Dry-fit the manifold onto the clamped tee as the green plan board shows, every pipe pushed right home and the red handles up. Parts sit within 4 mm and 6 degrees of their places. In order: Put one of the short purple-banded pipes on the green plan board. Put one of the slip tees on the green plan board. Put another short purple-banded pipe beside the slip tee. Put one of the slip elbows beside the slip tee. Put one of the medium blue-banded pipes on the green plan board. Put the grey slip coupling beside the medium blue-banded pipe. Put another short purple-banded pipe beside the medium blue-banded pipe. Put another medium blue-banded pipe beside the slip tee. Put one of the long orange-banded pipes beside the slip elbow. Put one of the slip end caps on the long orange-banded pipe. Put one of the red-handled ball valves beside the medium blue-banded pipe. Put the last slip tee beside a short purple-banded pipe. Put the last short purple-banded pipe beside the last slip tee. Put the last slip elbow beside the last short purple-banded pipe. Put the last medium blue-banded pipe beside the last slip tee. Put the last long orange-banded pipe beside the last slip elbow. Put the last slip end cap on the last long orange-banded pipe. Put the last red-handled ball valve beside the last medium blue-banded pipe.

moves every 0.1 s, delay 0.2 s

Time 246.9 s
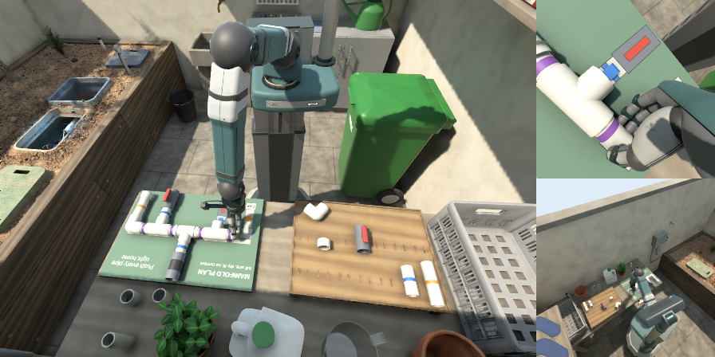C552 R467703343499580440502560580027t514526625i524569625m506568625e482561380

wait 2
Rt502510498i500496499m500495499
R499499500t501500500i501500500m500499500
Rt500498500i500502500m500502500
R499499500t500496500i500504500m500504500
R500498501t501493499i499507500m500507499
R500496502t501494500i500505501m500505500
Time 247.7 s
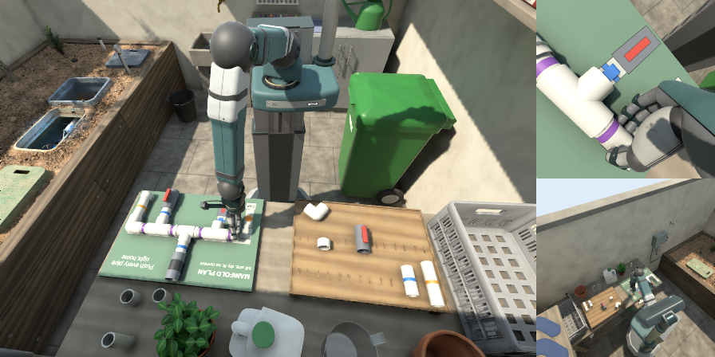C552 R467703343499580440502560580031t513524625i524570625m506569625e482561380

R500494503t501497500i500501500
R501491505t501500500
R502487506
R504484506
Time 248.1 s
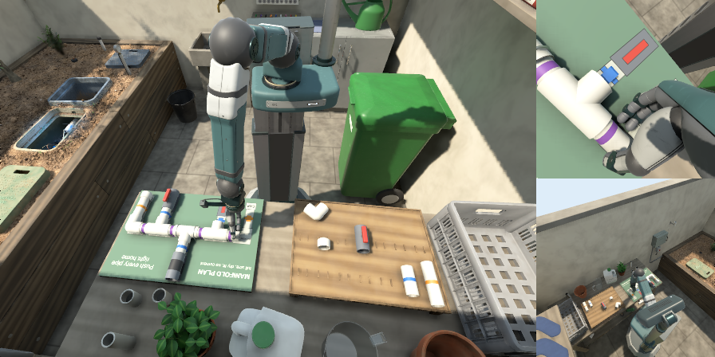C552 R467701344499580440502560580042t514518625i524575625m506575625e482559381

R508483505
R510483503
R507489501
R503496500
